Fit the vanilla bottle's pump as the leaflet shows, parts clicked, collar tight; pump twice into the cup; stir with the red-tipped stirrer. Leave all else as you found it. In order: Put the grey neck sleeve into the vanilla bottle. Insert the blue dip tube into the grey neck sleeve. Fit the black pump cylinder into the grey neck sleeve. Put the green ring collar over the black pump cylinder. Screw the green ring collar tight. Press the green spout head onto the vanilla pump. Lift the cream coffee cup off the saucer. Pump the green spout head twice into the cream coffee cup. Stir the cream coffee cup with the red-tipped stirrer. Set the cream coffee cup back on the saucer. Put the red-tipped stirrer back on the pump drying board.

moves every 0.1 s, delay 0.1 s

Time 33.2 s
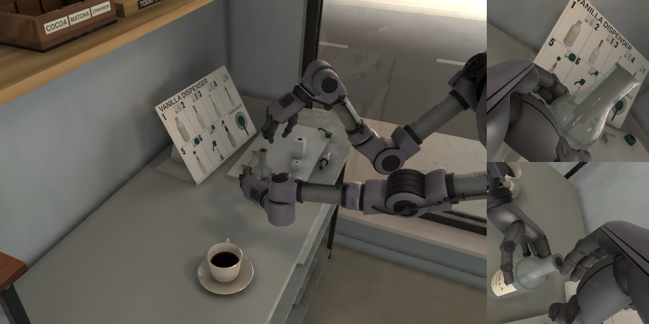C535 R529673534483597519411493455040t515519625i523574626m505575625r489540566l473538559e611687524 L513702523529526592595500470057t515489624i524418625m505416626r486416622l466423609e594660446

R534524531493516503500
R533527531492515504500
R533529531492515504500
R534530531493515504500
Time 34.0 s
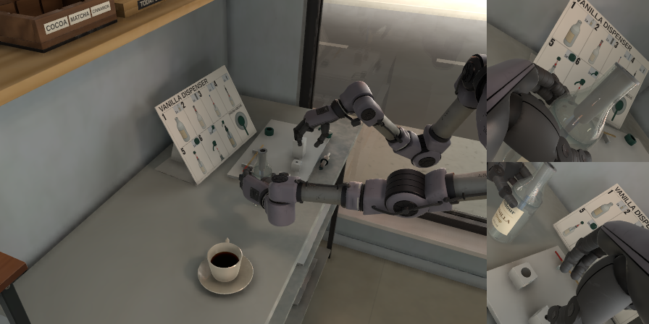C535 R557695558477597506403477501043t515518625i523575626m505576625r489540566l473538559e663698563 L513702523529526592595500470057t515489624i524418625m505416626r486416622l466423609e594660446

R534530530492515504500
R534530531492515504500
R534530530493515505500
R533530529493515505500
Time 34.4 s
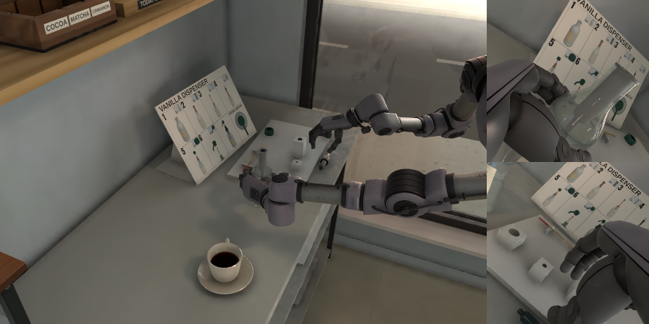C535 R571708570472596502407473525043t515518625i523575626m505576625r489540566l473538559e688679586 L513702523529526592595500470057t515489624i524418625m505416626r486416622l466423609e594660446

R532529527492515504500
R520517517
R507506506498503501500
hold
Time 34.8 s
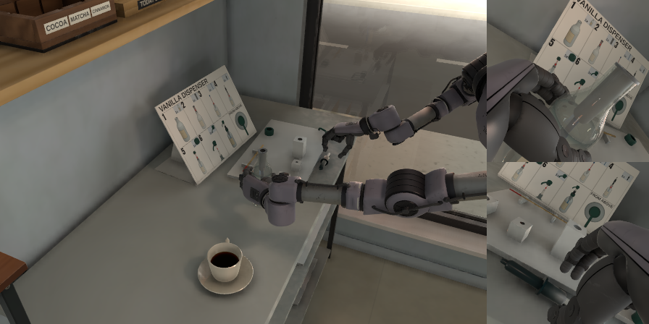C535 R582717579468595499414471541043t515518625i523575626m505576625r489540566l473538559e694662596 L513702523529526592595500470057t515489624i524418625m505416626r486416622l466423609e594660446

hold
R499498501499500497500
R499497501499500494500
hold
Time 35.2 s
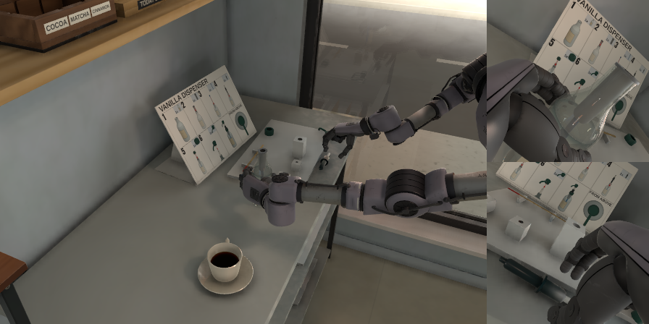C535 R581717579470595498413474542043t515518625i523575626m505576625r489540566l473538559e692659599 L513702523529526592595500470057t515489624i524418625m505416626r486416622l466422609e594660446

R500499500500500498500
hold
R500500500
hold
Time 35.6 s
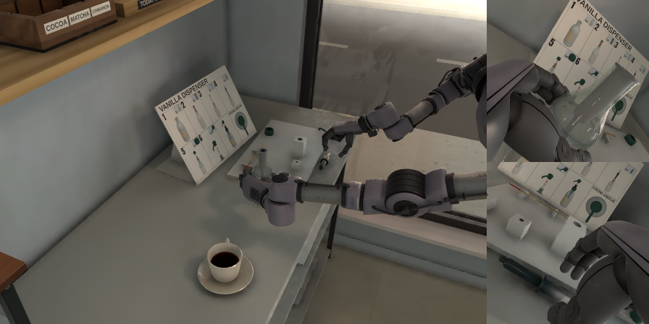C535 R581716579473596498412476542043t515518625i523575626m505576625r489540566l473538559e691658600 L513702523529526592595500470057t515489624i524418625m505416626r486416622l466423609e594660446

hold
R492509503500500501500t500504500i500498500m500499500
R485518504501500502500t500507500i499494500m500495500
R485523500
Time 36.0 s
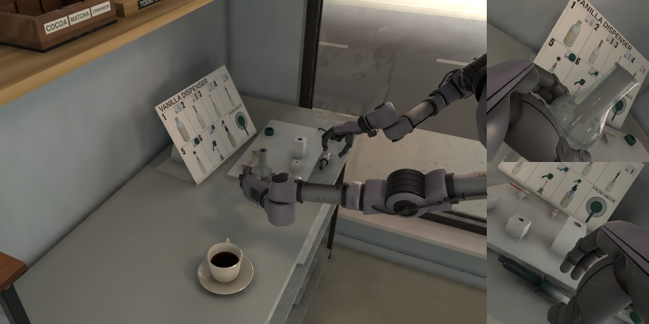C535 R579719581472596498412476542040t515520625i523574626m505575625r489540566l473538559e693671590 L513702523529526592595500470057t515489624i524418625m505416625r486416622l466423609e594660446

R490520499m500495500
R495512501t500504499i500498499m500499500
R499505500t501508498i500496499m500497499r500500498l500500498
Rt500499500i500499500m500499500r500500501l500500501
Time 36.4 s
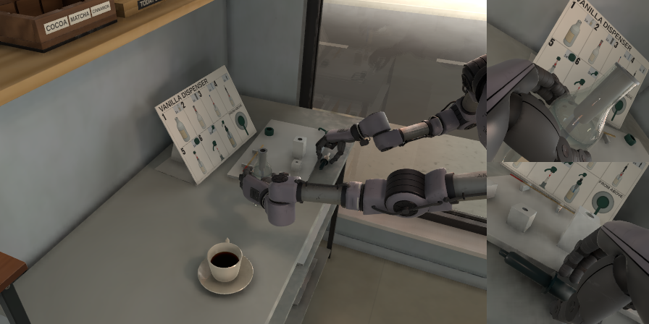C535 R575725580471596499413474541028t515526624i522569625m505570625r489540566l473538559e692681581 L513702523529526592595500470057t515489624i524418625m505416626r486416622l466423609e594660446

Ri500501501r500500501l500500501
hold
Ri500501500
hold
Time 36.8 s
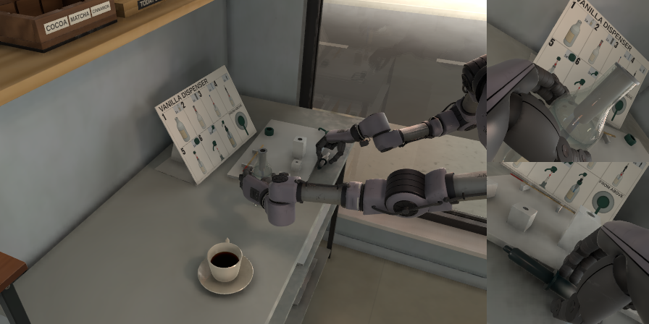C535 R576725580471596499413474541028t515526624i522569626m505569625r489540566l473538560e692681581 L513702523529526592595500470057t515489624i524418625m505416626r486416622l466423609e594660446

hold
Rt500498500
Rt500499500i500499500
Rt500503500i500495500m500496500
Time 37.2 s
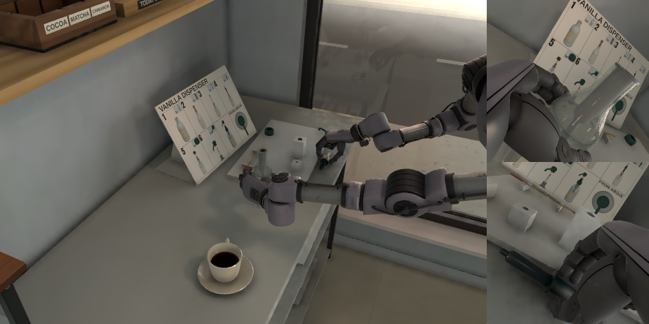C535 R576725580471596499413474541028t515526624i522569625m505569625r489540566l473538560e692681581 L513702523529526592595500470057t515489624i524418625m505416626r486416622l466423609e594660446

hold
Rt500503500i500495500m500495500
Rt500503500i500495500m500495500
Rt500503500i500495500m500495500
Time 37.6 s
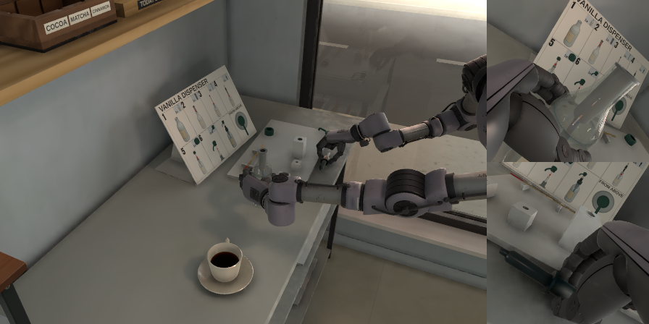C535 R576725580471596499413474541020t515529624i522563625m505564625r489540566l473538560e692681581 L513702523529526592595500470057t515489624i524418625m505416626r486416622l466423609e594660446

Rt500501500i499494500m500495500
Rt501507499i500496499m500497499
Rt502518494i499492496m500493496r500500497l500500498
Rt503528489i499488494m500489494
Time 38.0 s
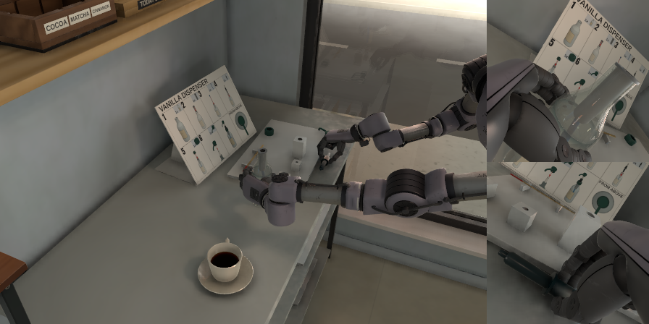C535 R575725580471596499413474541016t515529624i522560626m505561625r489540566l473538559e692681581 L513702523529526592595500470057t515489624i524418625m505416626r486416622l466423609e594660446

R500499500i499487494r500500497l500500497
R499487500t503526490i499485495m500487495r500500497
R498472499501500501500m500487494r500500497l500500498
R494465494505497502500r500500497l500500498
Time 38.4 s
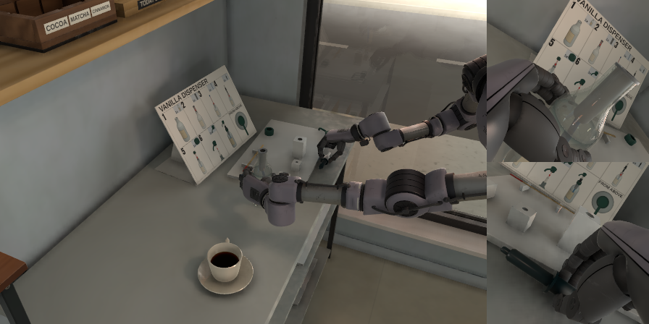C535 R575722580471596499413474541014t515532624i522561625m505561625r489540561l473538556e691677586 L513702523529526592595500470057t515489624i524418625m505416626r486416622l466423609e594660446

R489467487510493504500r500501497l500500498
R484472481513491505500
R483473479515490506500r500501498l500501498
R482473480515490506500
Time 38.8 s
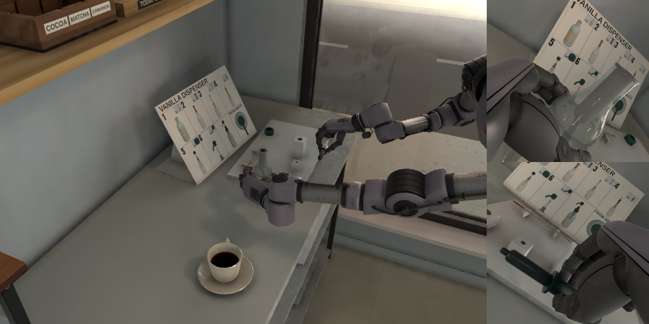C535 R570709575465593510411464528014t515532624i522561625m505561625r488541558l473538554e688685579 L513702523529526592595500470057t515489624i524418625m505416626r486416622l466423609e594660446

R482473480516490506500
R482474480515490506500r500501499l500501498
R482475479515490507500
R482476481516490506500
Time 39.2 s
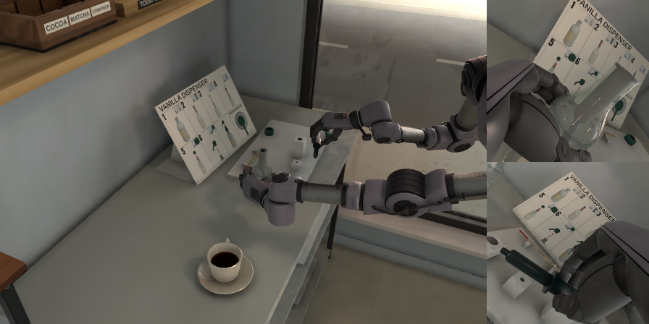C535 R562697567455586524412453506014t515532624i522561625m505561625r488542557l472539552e679698560 L513702523529526592595500470057t515489624i524418625m505416626r486416622l466423609e594660446

R483477481516490506500
R482477480515489506500
R483479481515489506500
R483479482515490506500
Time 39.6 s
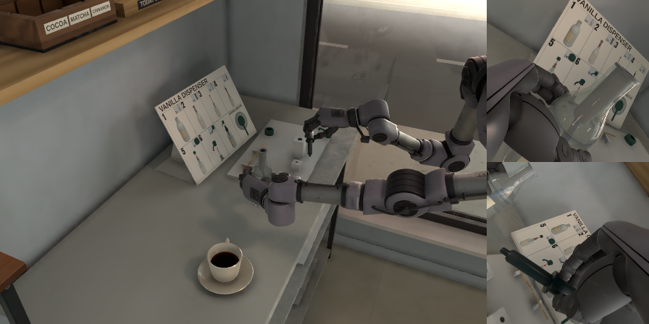C535 R554687560444575535417447482014t515532624i522561625m505560625r488542556l472540551e669704545 L513702523529526592595500470057t515489624i524418625m505416626r486416622l466422609e594660446

R483480481515490506500
R482481481515489506500
R482482481515489507500
R483482482515490507500
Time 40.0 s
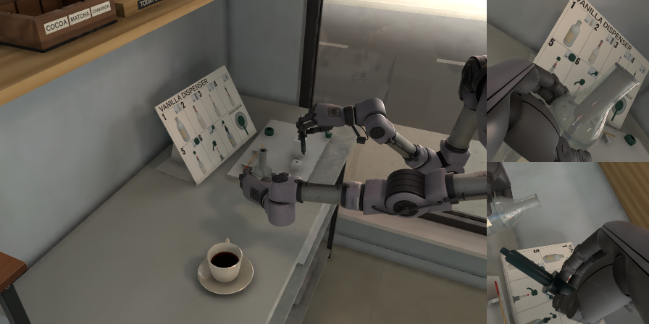C535 R546678553433561541426447458014t515532624i522561625m505560625r488542556l472540551e661706533 L513702523529526592595500470057t515489624i524418625m505416626r486416622l466422609e594660446

R483482481516490506500
R482482481516489506500
R482483482515489506500
R483484483515490506500
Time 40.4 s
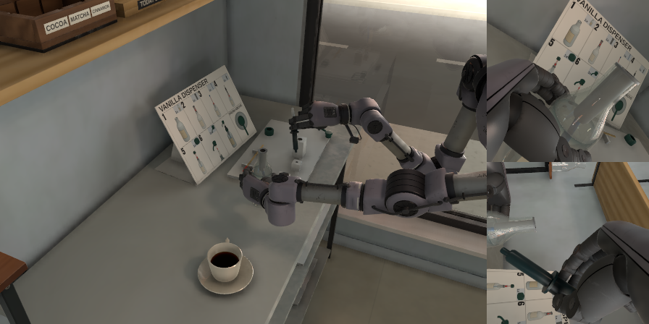C535 R538670545422545543438453437014t515532624i522561625m505560625r488542556l472540551e652705527 L513702523529526592595500470057t515489624i524418625m505416626r486416622l466423609e594660446

R483485483515490506500
R482486482515490506500
R482486483515489506500
R483487483515489506500
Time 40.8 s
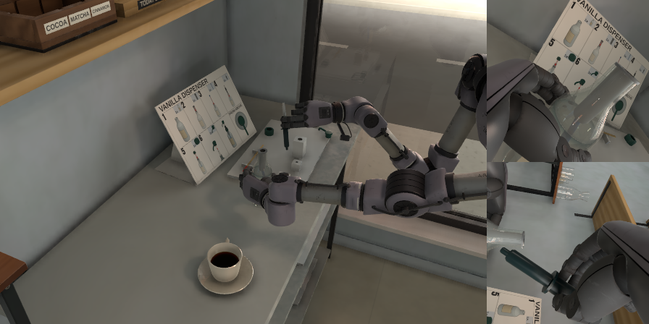C535 R530663538413529540452465420014t515532624i522561625m505560625r488542556l472540551e644704524 L513702523529526592595500470057t515489624i524418625m505416626r486416622l466423609e594660446

R482488483515489506500
R482489483515490506500
R482489483515490506500
R482489483515490506500
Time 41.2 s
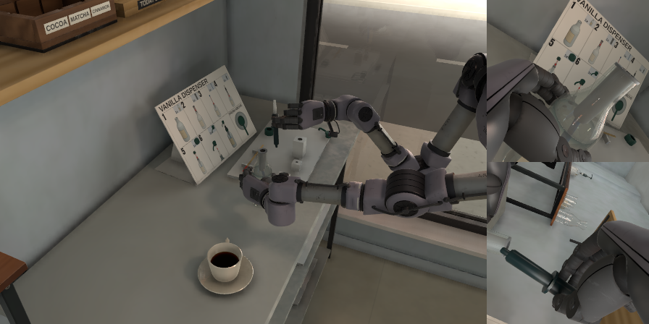C535 R522658531406513531467481407014t515532624i522561625m505560625r488542556l472540551e636701524 L513702523529526592595500470057t515489624i524418625m505416626r486416622l466422609e594660446

R483490484515490506500
R486497488512491505500
R490505492508494503500
R495508496504497501500
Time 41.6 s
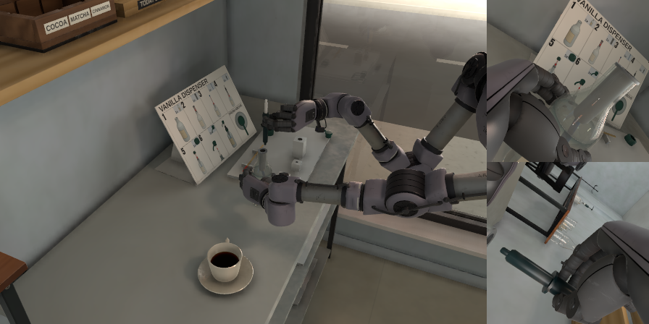C535 R516655524402501520480498402014t515532624i522561625m505560625r488542556l472540551e631699526 L513702523529526592595500470057t515489624i524418625m505416626r486416622l466423609e594660446

hold
hold
hold
R501502498501500499500
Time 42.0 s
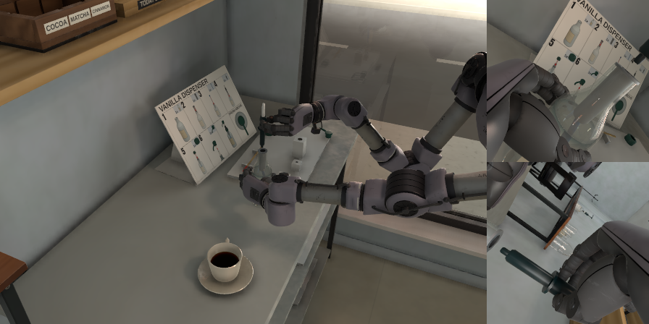C535 R515656523402500518482500402014t515532624i522561625m505560625r488542556l472540551e631699526 L513702523529526592595500470057t515489624i524418625m505416626r486416622l466422609e594660446

R502504497503500499500
R502504498
R501503500
R500505500t502526489r500501499l500501500
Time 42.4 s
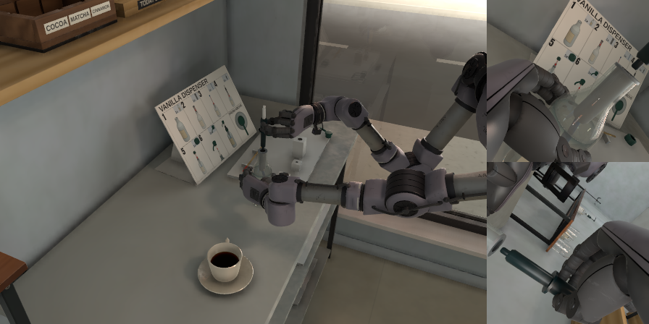C535 R516657523402501518482502402014t515532624i522561625m505560625r488542556l472540551e631699525 L513702523529526592595500470057t515489624i524418625m505416626r486416622l466422609e594660446

R500507500
R500507500
R500506500
R500506500
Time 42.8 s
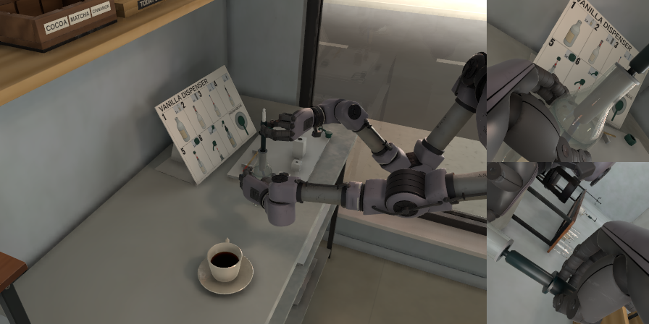C535 R515660523402501518482502402014t515532624i522561625m505561625r488543555l472541551e633700525 L513702523529526592595500470057t515489624i524418625m505416626r486416622l466422609e594660446

R500507500
R500508500
R500510500
R500514500
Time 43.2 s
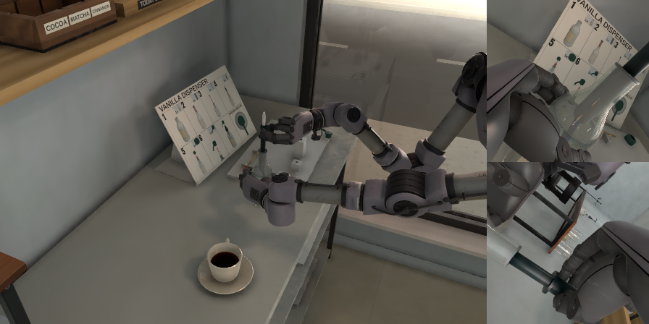C535 R515664523402501518482502402014t515532624i522561625m505561625r488543555l472541551e635701525 L513702523529526592595500470057t515489624i524418625m505416626r486416622l466422609e594660446

R500517500
R501518500
R501517500
R500513501
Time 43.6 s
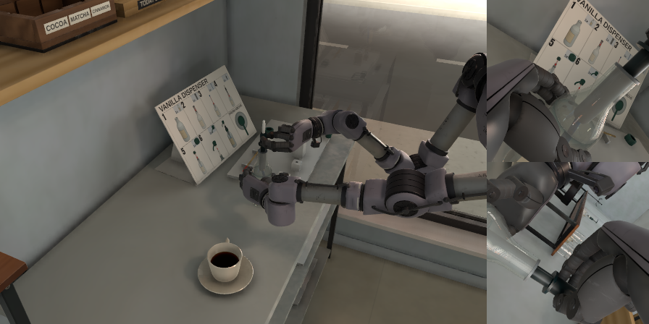C535 R516671523402501518482502402014t515532624i522561625m505561625r488543555l472541551e638702526 L513702523529526592595500470057t515489624i524418625m505416626r486416622l466422609e594660446

R500511500
R500508500
R500508500
R500508500
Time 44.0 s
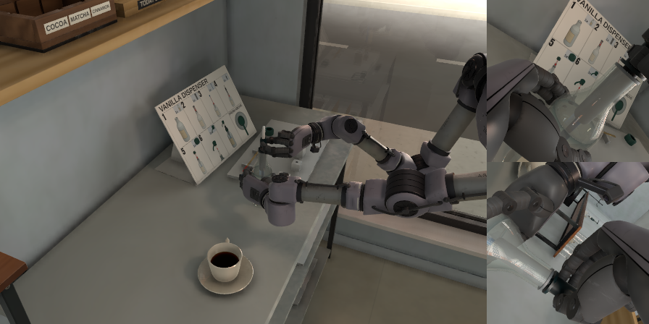C535 R515674523402501518482502402014t515532624i522561625m505561625r488543555l472541551e640702526 L513702523529526592595500470057t515489624i524418625m505416626r486416622l466422609e594660446

R500509500
R501513500
R501515500
R501516500t506526490i499485494
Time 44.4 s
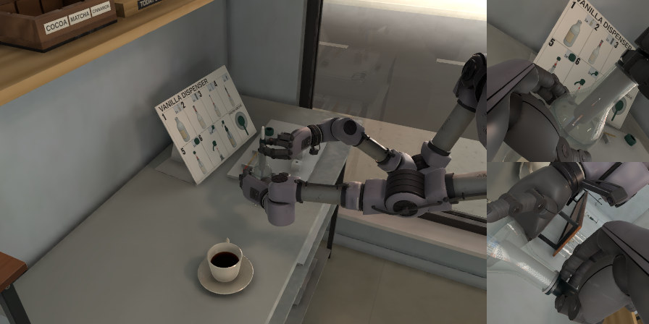C535 R515676523402499518482502402014t510532623i522561625m505561625r488543555l472541551e641703526 L513702523529526592595500470057t515490624i524418625m505416625r486416622l466423609e594660446

R501515499
R502511499
R503507499
R502503500
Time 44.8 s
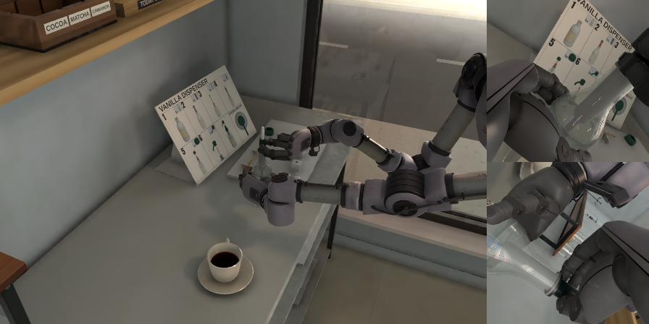C535 R515676523402499519481501402014t511531623i522560625m505560625r488543555l472541551e641703526 L513702523529526592595500470057t515490624i524418625m505417625r486416622l466423609e594660446

R502500500
R502500500
hold
hold
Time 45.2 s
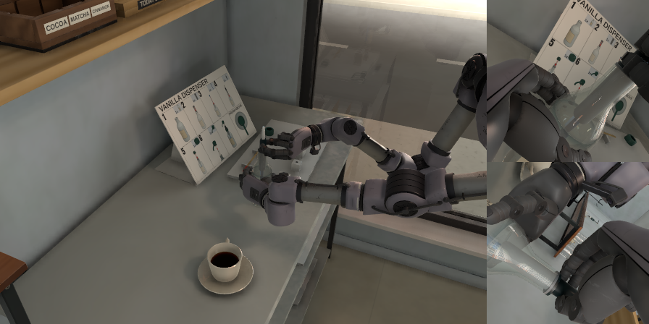C535 R515676523402501518482502402014t512531623i522560625m505560625r488543555l472541551e640703526 L513702523529526592595500470057t515490624i524418625m505417625r486416622l466423609e594660446

R500501500500498499500t504520493i499489496m500491496
R500501500500497499500t501507498i500496499m500497499
R501501500500496500500t500499500i500501500m500501500
R501501500500496500500
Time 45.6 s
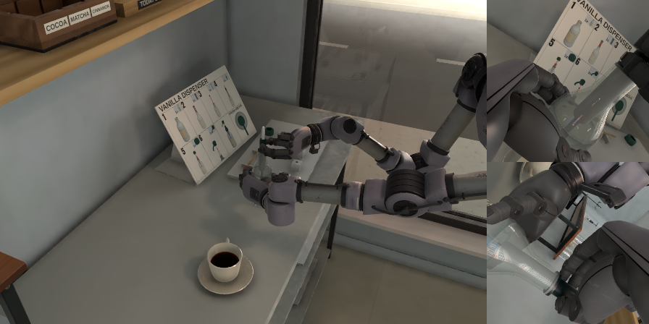C535 R515676523401501515485502401017t511530624i522561626m505561625r488543555l472541551e640702529 L513702523529526592595500470057t515490624i524418625m505416625r486416622l466423609e594660446

R500500501500496500500t501500500i500501500m500501500
R502500500t501500500i500501500m500501500
R515500498500503500500t501498500i500503500m500503500
R527500499498508499500t501494500i501508500m500507500r500499503l500499502
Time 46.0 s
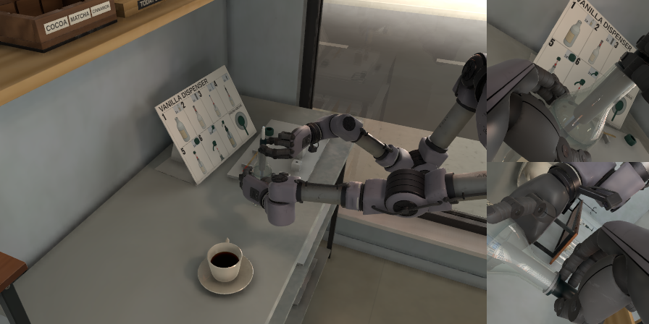C535 R517676523401501513487502401020t512529624i522564626m505563625r488543555l472541551e642703531 L513702523529526592595500470057t515490624i524418625m505417625r486416622l466423609e594660446

R526500511494510496500t502491500i501511499m500509500r500497506l501498505
R516499527490509495500t502490500i501511499m500511500r500497507l501498506
R509498539487509494500t502490500i501510500m500511500r500499506l500498505
R507498542485509493500t501489500i501510500m500511500r500500504l500499503
